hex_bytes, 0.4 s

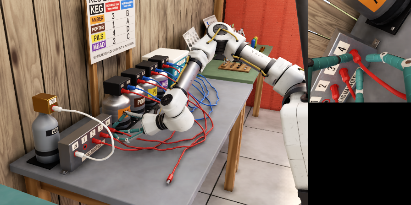R -144 582 1136, -83 39 41, 35 92 -17, 27, tips 0 -22 199, 17 11 199, -16 9 199. Base. Camera 643, 0 37 93, 100 0 0

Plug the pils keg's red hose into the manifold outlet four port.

7FD761728800800800C908008008007D07C57F47DB816802800800800
